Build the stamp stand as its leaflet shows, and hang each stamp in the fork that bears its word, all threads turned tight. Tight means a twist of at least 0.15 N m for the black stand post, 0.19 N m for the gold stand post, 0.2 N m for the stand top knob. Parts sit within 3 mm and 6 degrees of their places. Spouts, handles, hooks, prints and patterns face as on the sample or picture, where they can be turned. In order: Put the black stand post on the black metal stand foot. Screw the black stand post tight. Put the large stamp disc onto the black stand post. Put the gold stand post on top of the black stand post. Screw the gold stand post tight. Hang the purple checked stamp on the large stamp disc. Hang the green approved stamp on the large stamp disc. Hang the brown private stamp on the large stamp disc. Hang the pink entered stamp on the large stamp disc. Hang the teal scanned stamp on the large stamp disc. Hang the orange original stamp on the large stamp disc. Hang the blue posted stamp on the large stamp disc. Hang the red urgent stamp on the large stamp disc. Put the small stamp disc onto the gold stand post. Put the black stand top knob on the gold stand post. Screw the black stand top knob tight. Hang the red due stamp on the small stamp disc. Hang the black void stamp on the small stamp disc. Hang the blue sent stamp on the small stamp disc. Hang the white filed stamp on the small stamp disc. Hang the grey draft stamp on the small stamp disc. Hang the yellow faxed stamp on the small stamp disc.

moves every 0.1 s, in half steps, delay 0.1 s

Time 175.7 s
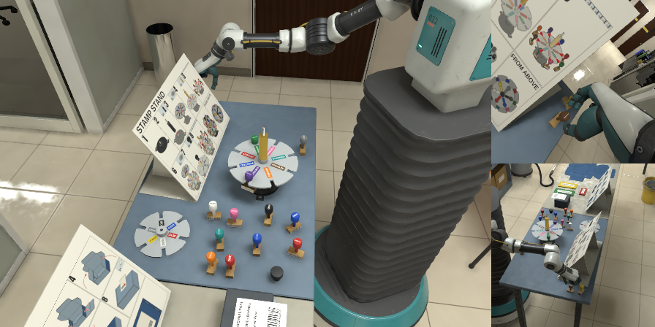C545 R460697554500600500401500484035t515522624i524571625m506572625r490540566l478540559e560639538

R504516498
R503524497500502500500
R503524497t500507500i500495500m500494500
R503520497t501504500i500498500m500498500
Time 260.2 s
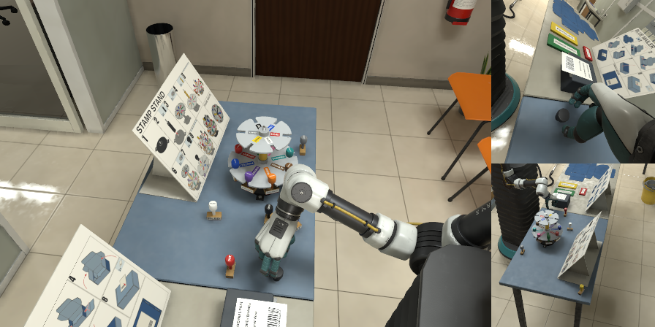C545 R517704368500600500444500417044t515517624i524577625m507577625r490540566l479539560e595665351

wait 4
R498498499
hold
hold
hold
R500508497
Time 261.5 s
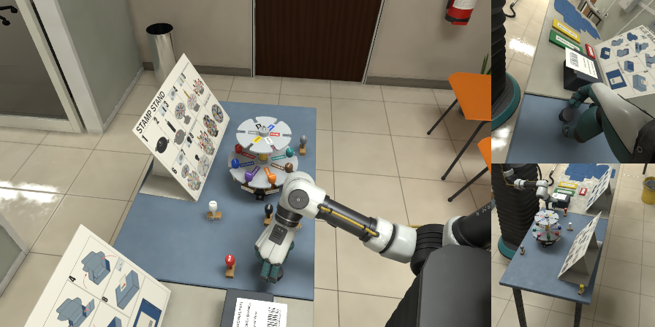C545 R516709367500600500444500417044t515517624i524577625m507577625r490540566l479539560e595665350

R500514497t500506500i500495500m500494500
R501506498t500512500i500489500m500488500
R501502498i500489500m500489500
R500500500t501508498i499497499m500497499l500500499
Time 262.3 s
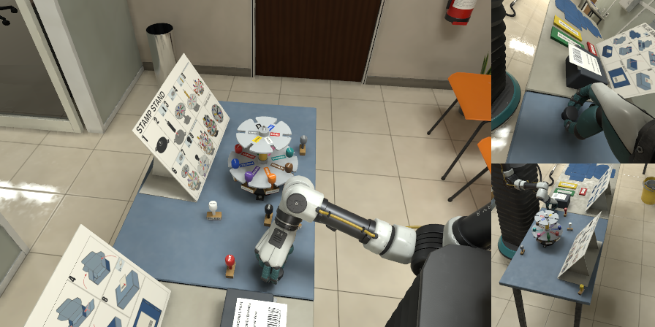C545 R517713367500600500444500417025t515528624i524569625m506568625r490540563l479539557e595665350

hold
R500496497r500500497l500500498
R500478503t503532487r500501497l500500498
R498456512
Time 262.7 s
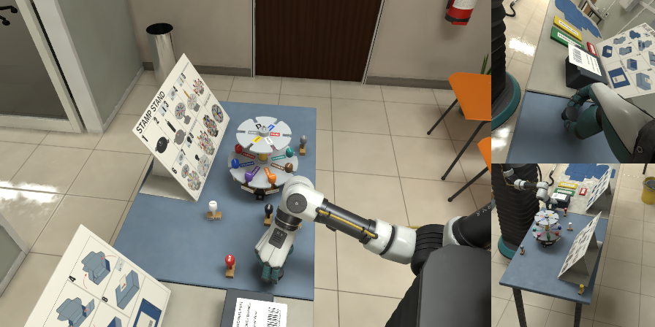C545 R517712367500600500444500417025t515528624i524568625m506567625r490540560l479540554e595665350

R496428530500502500500r500501497l500501498
R496412549500506500500
R493402567500508500500
R493400580500508500500r500501499l500501499
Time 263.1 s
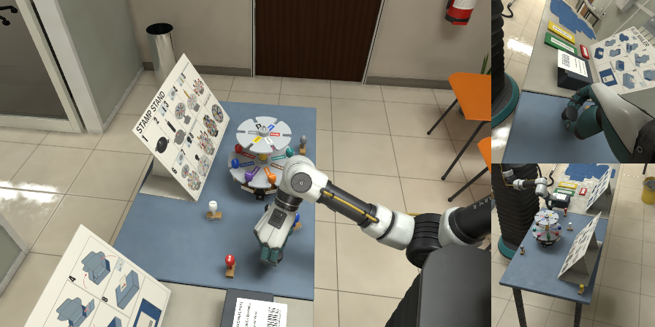C545 R516698375500600500442500418025t515528624i524568625m506568625r490541557l478540552e595664356

R492400587500508500500
R492404590500510500500
R491404594501512498500t503531488r499501499
R491408594498512499500
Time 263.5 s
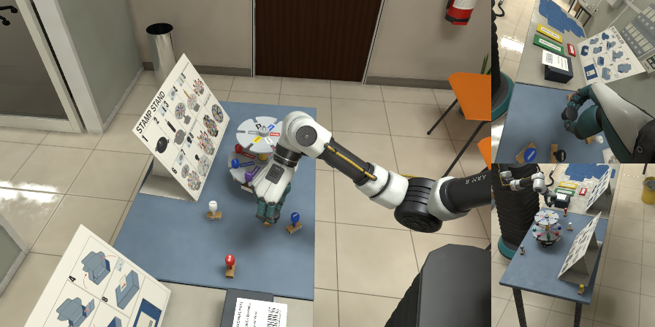C545 R514679393499600500437500422025t515528624i524568625m506568625r490542556l478541551e593657375

R490408596500512500500
R493412599500512500500
R493416601500512500500
R495418603500510500500t503530488i498484495m499485494
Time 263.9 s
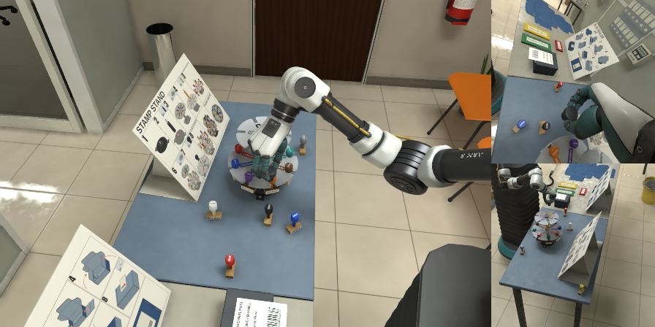C545 R512662412500600500431500428025t515528624i524568625m506568625r489543556l478541551e589645392

R494422607502508501500
R495432608503506500500
R495454603
R495472593
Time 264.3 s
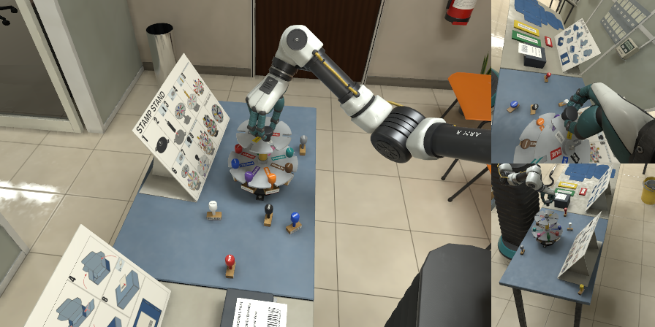C545 R511648434500600500427500431025t514528624i524568625m506568625r489543556l478541551e581629402

R495496574502500501500
R496516554
R498526530
R501522511
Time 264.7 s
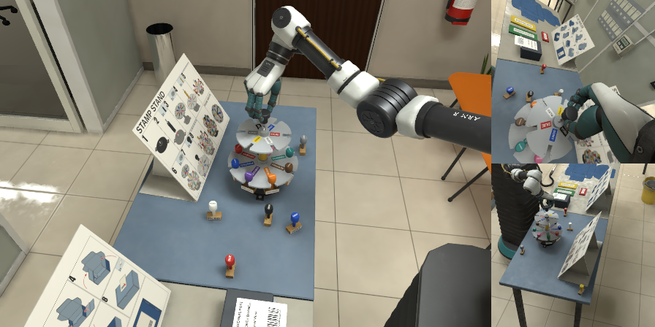C545 R510649449500600499427499432024t514528624i524568625m506568625r489543556l478541551e572614405

R503512500
hold
hold
hold
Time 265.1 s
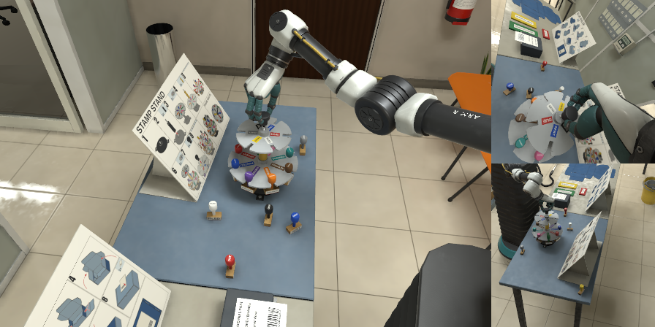C545 R510652450500600500427500431024t514528624i524568625m506568625r489543556l478541551e570612405

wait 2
R504496493
hold
R504496493
hold
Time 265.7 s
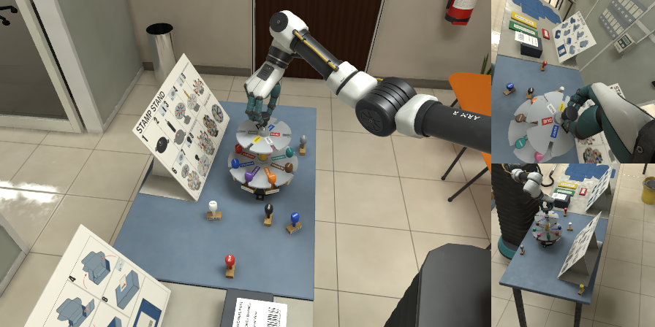C545 R510652450500600500427500431024t514528624i524568625m506568625r489543556l478541551e571613405

hold
hold
R503496497498500499500
R503500497
R503504497497500497500
